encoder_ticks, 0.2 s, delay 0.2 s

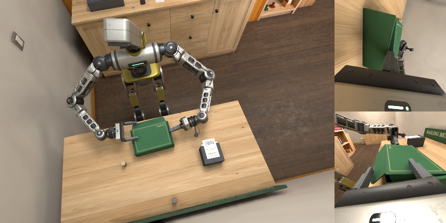R joints 49 53 -62 90 -28 55 -100, 462 -107 96, 5 99 -13, 99 -3 14, 97. L joints 56 46 -63 78 141 -60 5, 514 113 87, 7 -96 -27, 1 -27 96, 0. Torso joints 379. Base. Camera 873 43 1132, -43 6 -90, 23 97 -4
2607,2652,1340,3070,1726,2669,905,97,2687,2576,1332,2934,3656,1369,2106,0,379,0,0,2048

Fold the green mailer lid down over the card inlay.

2613,2649,1296,3050,1753,2678,951,103,2688,2573,1325,2928,3647,1367,2110,0,378,0,0,2048
